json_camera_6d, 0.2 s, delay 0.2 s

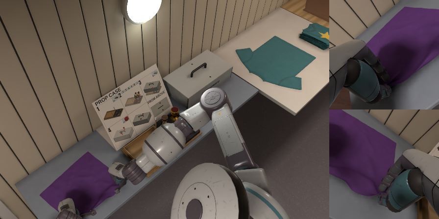R -217 353 1528, 1 65 76, -69 -55 48, 6, tips 21 44 153, 29 70 155, 6 70 154. L -407 485 1417, 1 64 76, 55 64 -54, 10, tips 21 -43 152, 29 -72 155, 5 -74 154. Base. Camera 2230, 0 -64 -77
{"right": {"position": [-0.217, 0.353, 1.528], "rotation": [-0.724, 0.531, -0.440, -0.689, -0.545, 0.477], "gripper": 0.006, "thumb": [0.021, 0.044, 0.153], "index": [0.029, 0.070, 0.155], "middle": [0.006, 0.070, 0.154]}, "left": {"position": [-0.407, 0.485, 1.417], "rotation": [0.835, -0.424, 0.350, 0.550, 0.636, -0.541], "gripper": 0.010, "thumb": [0.021, -0.043, 0.152], "index": [0.029, -0.072, 0.155], "middle": [0.005, -0.074, 0.154]}, "base": [0.000, 0.000, 0.000]}

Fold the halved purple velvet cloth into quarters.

{"right": {"position": [-0.210, 0.358, 1.523], "rotation": [-0.724, 0.531, -0.440, -0.689, -0.545, 0.477], "gripper": 0.030, "thumb": [0.021, 0.033, 0.153], "index": [0.030, 0.083, 0.155], "middle": [0.006, 0.083, 0.155]}, "left": {"position": [-0.400, 0.491, 1.412], "rotation": [0.835, -0.425, 0.350, 0.550, 0.635, -0.542], "gripper": 0.030, "thumb": [0.022, -0.033, 0.153], "index": [0.030, -0.084, 0.154], "middle": [0.005, -0.084, 0.154]}, "base": [0.000, 0.000, 0.000]}
